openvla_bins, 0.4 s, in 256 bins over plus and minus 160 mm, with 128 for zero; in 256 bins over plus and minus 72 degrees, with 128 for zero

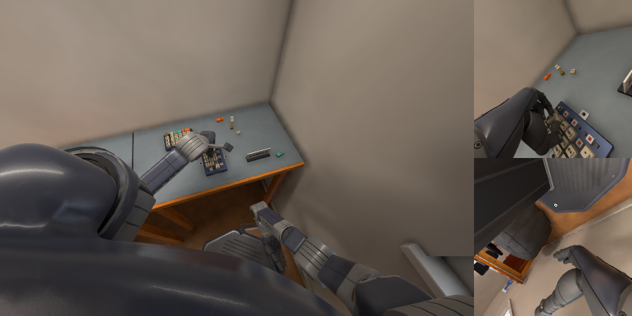R 167 445 644, 34 63 -70, 12 71 70, 96, tips 15 -12 123, 21 106 124, 4 106 125, -13 107 122, -28 104 102. L -106 -36 707, 1 46 89, -6 89 -46, 6, tips 18 -30 107, 19 -59 108, 7 -44 66, -10 -42 59, -21 -41 54. Base. Camera 1438, 0 -52 -86

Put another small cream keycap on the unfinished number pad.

128 128 128 128 128 128 255 128 128 128 128 128 128 128 128 128 128 128 128 128 128 128 138 127 139 128 113 102 4 128 128 128 128 128 128 128 128 128 128 128 128 128 128 128 128 128 128
